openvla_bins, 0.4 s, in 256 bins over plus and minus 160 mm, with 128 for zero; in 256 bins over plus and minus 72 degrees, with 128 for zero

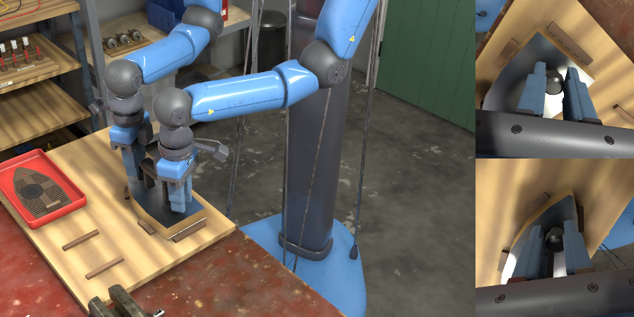R -227 18 1257, 2 81 59, 32 -57 76, 24. L -117 88 1164, 1 81 59, -32 56 -76, 23. Base. Camera 1623, -1 -81 -59

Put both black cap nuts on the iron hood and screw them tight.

132 126 131 129 194 177 41 124 130 125 129 194 176 41 128 128 128
